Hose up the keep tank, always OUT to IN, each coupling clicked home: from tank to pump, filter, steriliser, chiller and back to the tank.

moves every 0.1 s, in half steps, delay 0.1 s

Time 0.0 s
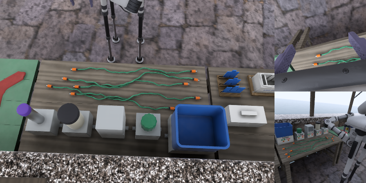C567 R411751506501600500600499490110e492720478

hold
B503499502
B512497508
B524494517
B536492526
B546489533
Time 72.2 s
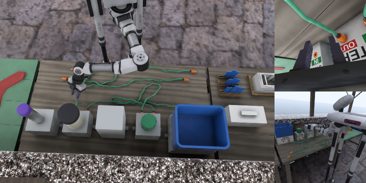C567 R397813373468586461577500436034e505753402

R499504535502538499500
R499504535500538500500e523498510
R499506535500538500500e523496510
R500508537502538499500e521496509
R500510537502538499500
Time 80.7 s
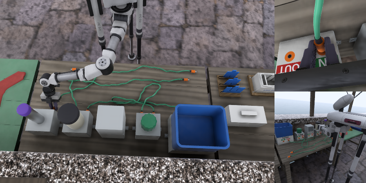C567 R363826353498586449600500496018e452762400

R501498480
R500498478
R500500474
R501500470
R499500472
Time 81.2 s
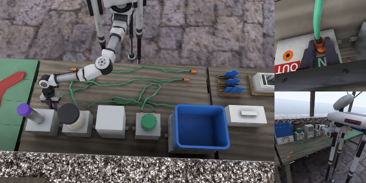C567 R362826351499587451600500496018e451763400

hold
hold
R500500485
R501500491
R501500497
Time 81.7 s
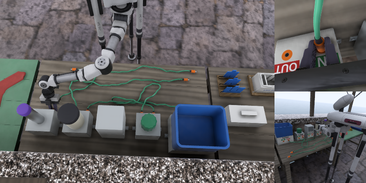C567 R362826350499587451600499497018e450763400

R501498502
R500498504
hold
hold
R500498500500500500500
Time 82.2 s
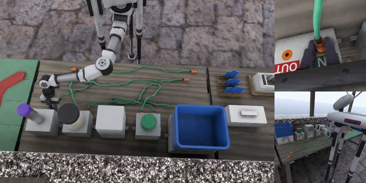C567 R362826350498586449600500496018e452763400

hold
hold
hold
R501498502500500500516
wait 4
R500500500
R500494504
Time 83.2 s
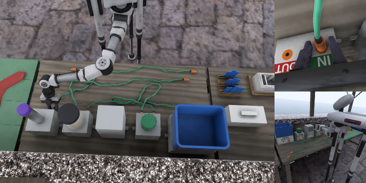C567 R362826351498586450600500496034e452763400

R499476520
R501460534500504500500
R503454544500512500500
R503460544500520500500
R502470542500530500500e542474492
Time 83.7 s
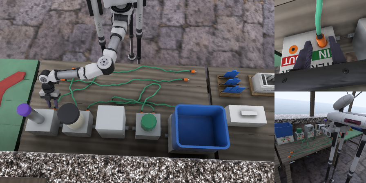C567 R363819357496586450600500492034e455760399

R504480542502538499500e546478492
R506486541502540499500
R503488540500540500500
R503492540500540500500
R504494542502540499500
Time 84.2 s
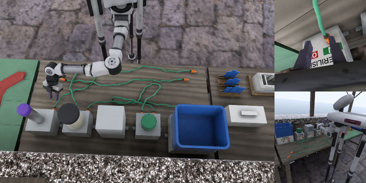C567 R364813368480586453592500461034e466756397

R506496541502540499500e538494498
R506496541500540500500
R506498541500538500500
R505502543500538500500
R505502543500540500500
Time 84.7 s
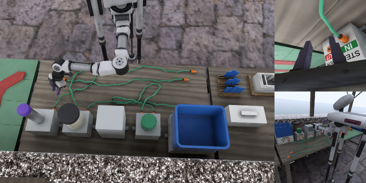C567 R365812379465586464572500430034e477755396

R507504543502540499500
R507506543502540499500e527498502
R507508543500540500500
R507510543500540500500
R507512545502540499500
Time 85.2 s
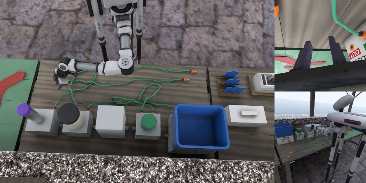C567 R367813391454586479542500409034e485756397

R507514545502540499500
R509516544500540500500e519508503
R509518544500540500500
R509520544499540498500
R509524544499538498500
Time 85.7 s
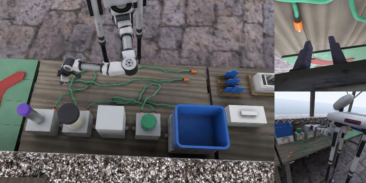C567 R369817402450586497506500400034e490759398

R510522539500536500500
R507518532502528499500
R505512522502520499500
R502506510500510500500
hold
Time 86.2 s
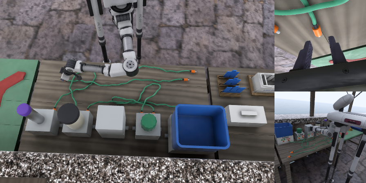C567 R371822412451587511478500402034e491764398

R500500500
hold
R498506501e497496499
R493522503500498500500e493504499
R486536503500496500500e487516499
R484542504500496500500e480518499
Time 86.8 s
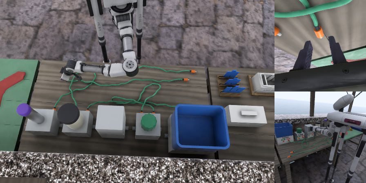C567 R371824412451587511477500403034e490764398

R484540504500496500500e483522500
R486534503e483518500
R488530503
R488524503
R491520504
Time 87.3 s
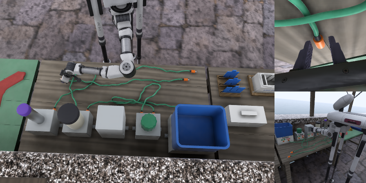C567 R367834413451587510480500402034e486769398

hold
R497504499
R497504499500500500466
hold
hold
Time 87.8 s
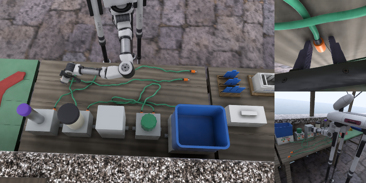C567 R366836414451587511480501402032e484771398

hold
hold
hold
R499480498
R498456496
R497440486500494500500
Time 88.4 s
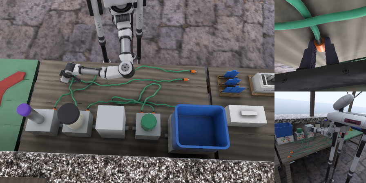C567 R366835414451586511480500402018e484770398

R493438473500488500500e496464495
R487446451500476500500e491462495
R483458431500468500500e490468496
R480470424500462500500
R481476426500460500500
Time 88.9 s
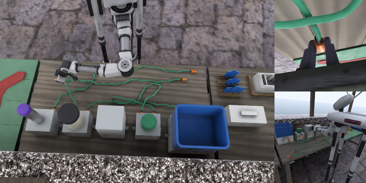C567 R363820404450587503495500400018e483762397

R479480433498460501500
R481482438498462501500
R480486446498462501500
R482488451500460500500e468482496
R483492457500460500500
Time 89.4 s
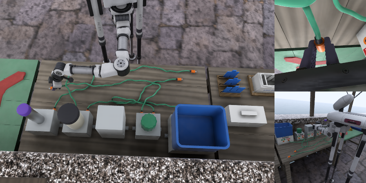C567 R358815386452587485531500405018e477759396

R483492459500462500500
R484496466500462500500
R483498470500460500500
R483502474498460501500
R485504478498462501500e454490504
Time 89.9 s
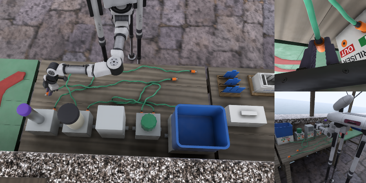C567 R353814376461587469562501422018e467757397

R484508483500462500500
R485508484500462500500
R485512489500460500500
R485512491500460500500
R486516493500460500500
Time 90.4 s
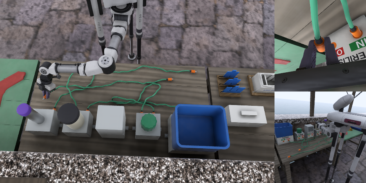C567 R349816372474587457586500449018e455757399

R487518495500462500500e446508516
R486522497500462500500e445506518
R486524497498462501500
R488528492500466500500
R491528482500472500500
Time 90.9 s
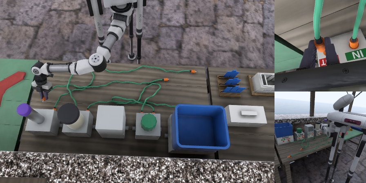C567 R345822370491587451598500482018e441759403

R493526473500482500500
R496522469
R499512477500498500500
hold
hold
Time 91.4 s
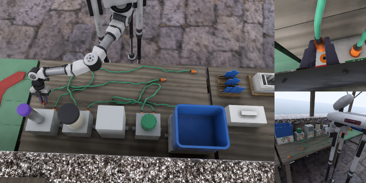C567 R344828364498587450600500497018e434764407

hold
R498496484
R495494467498498501500
R494494464
R497498467
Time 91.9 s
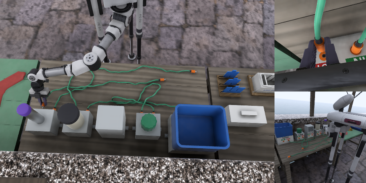C567 R343827361498587450600500497018e432764407

R498498475e489494505
R500500483
R498498490
R501500491
R501500491
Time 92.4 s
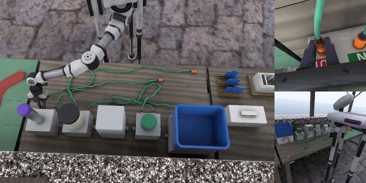C567 R342827355498586450600500497018e430763409

R501500491
R499500487
R500500483
R500502478
R498502475
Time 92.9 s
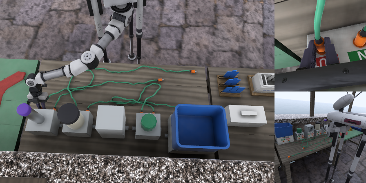C567 R342826353499587450600500498018e429763409

R499502470
R500502468
hold
hold
R501502480
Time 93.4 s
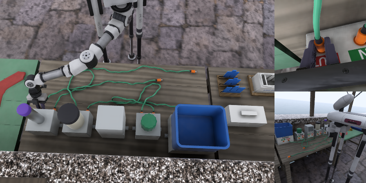C567 R342826351499587451600499497018e427764411

R500502489
R499500498
R499500503
R500500504
hold
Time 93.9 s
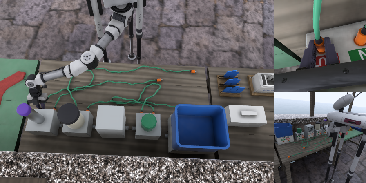C567 R342826351498587450600500497018e429764409

hold
R500500504499500498516
hold
R500500504500500500500
hold
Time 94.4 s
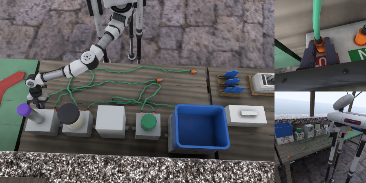C567 R342826351499586449600500497018e429764409

hold
hold
R501498502
R501482513
R504464524500500500506e517474489
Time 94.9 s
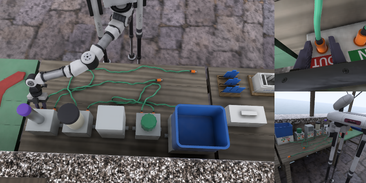C567 R342826352498586449600500497034e429764409

R518454534500496500500
R536456535500492500500
R565464532502486499500
R592472529502480499500e579476466
R606476528500476500500e589480468
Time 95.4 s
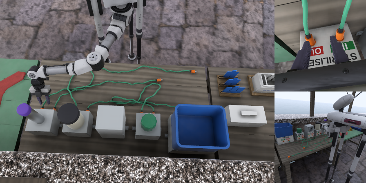C567 R353815361502586449600500504040e439757404

R608480527500476500500e589484475
R608482527502476499500
R611484528502476499500
R611488528502474499500
R611488528502474499500
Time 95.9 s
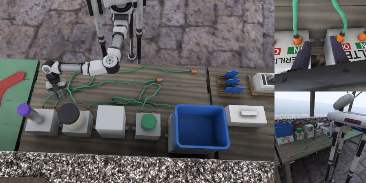C567 R381810368512586451597501525040e462754397

R609490529500476500500
R611490528499476498500
R611492528501474497500e580414511
R611494528502474499500e574390517
R613494529502474499500e578432522
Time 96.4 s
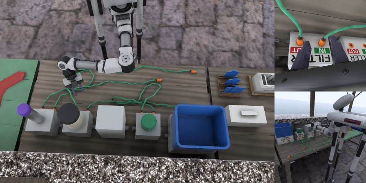C567 R410808375523586454589500546040e485749397

R610498531502476499500e583464524
R609500529502476499500e579458530
R609500529500476500500e582464536
R612502530500476500500e585482539
R612506530502476499500e586492543
